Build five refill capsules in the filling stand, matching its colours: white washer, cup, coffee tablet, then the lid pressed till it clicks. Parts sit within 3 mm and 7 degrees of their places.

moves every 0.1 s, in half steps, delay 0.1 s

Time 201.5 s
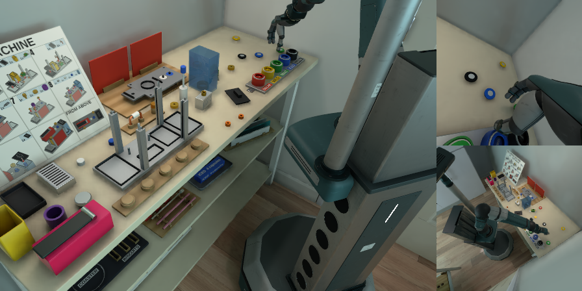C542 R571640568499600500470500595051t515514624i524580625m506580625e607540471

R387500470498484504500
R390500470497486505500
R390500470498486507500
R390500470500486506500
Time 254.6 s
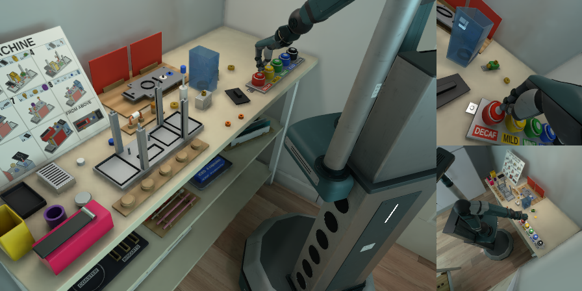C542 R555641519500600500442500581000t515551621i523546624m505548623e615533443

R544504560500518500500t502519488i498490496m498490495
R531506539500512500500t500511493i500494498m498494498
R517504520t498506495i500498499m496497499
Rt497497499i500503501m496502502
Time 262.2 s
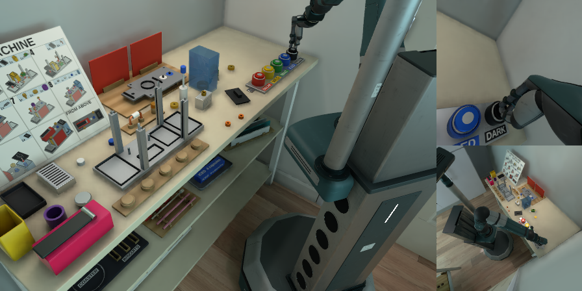C542 R594642573500600500485500599001t513535622i526551626m505552627e613540473

R500524494t502512496i497492497m500492495
R502530490t505529486i494484492m499485490
R502532490t507539476i492478487m498480486
Rt505530481i494481489m498484489
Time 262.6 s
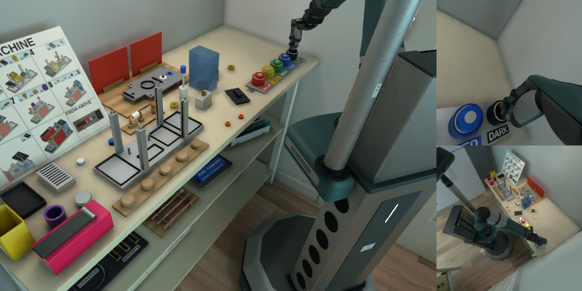C542 R594644573500600502485498599000t516544620i523548625m506546622e613540474

R506520495t503521487i497486492m498489493
R506502500t502514492i498489495m498492496
R505484503t501510494i500493497m498497498
R504464505t499494500i502509502m499510502
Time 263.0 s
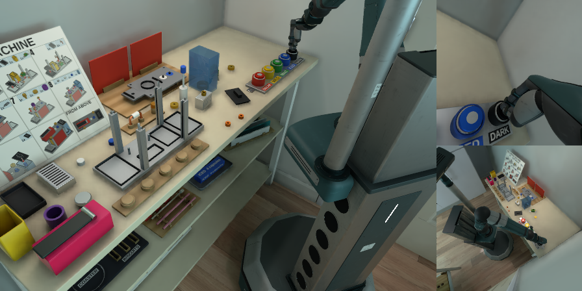C542 R594644573500600500485500599000t517544619i526546624m507545622e613540474

R501442502t497474504i500528504m499528505
R501424502t498468504i502533503m499534504
R501424502t499473503i501522501m500526502
R500436503t500487501i499512499
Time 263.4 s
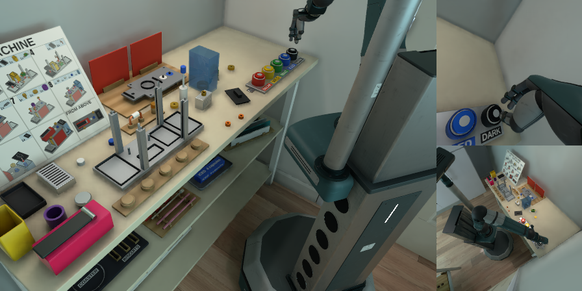C542 R594634573500600500485500599028t514525622i526569628m505568627e613538469

R498458501i498504499
Ri498502499m501500500
Rt501501501
hold
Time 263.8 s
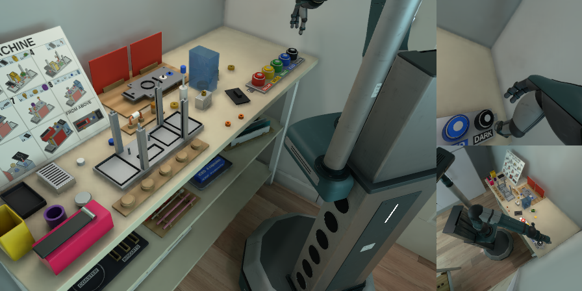C542 R594624574500600500485500599053t514512623i525580627m505581626e614537465

hold
Ri499500499m500500499
Ri499499499m501499499
hold
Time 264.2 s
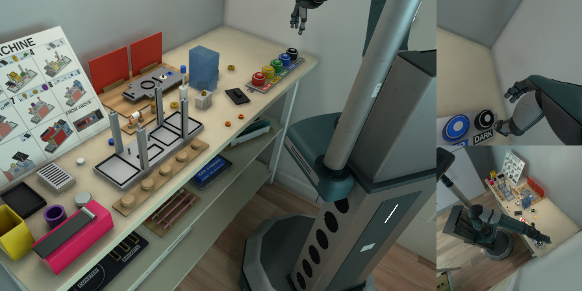C542 R594624574500600500485500599051t515514624i525580626m506580626e614537465

hold
hold
hold
hold
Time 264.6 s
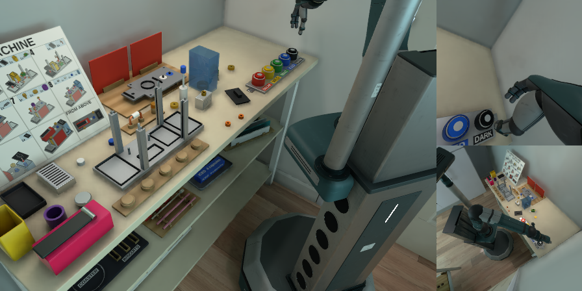C542 R594624574500600500485500599051t515514624i524579625m507579625e614537465

done
